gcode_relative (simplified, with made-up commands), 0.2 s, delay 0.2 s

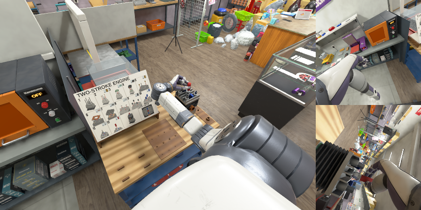R 451 -635 288, -61 -74 -27, 77 -64 3, 11, tips 11 36 123, 22 61 125, 6 63 125, -10 43 56, -22 42 51. L 393 470 513, 0 -18 -98, -100 -1 0, 96, tips 15 12 123, 21 -106 124, 4 -106 125, -13 -107 122, -28 -104 102. Base. Head -44 47. Camera 104 -51 825, 49 -48 -73, -70 -72 0

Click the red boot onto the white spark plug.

T1 G91 G1 X-0.2 Y0.4 Z-1.3 A0.8 B-1.3 C-0.1 S0.5
T2 G91 G1 X2.7 Y-4.0 Z1.9 A0.2 B0.1 C0.0 S96.0
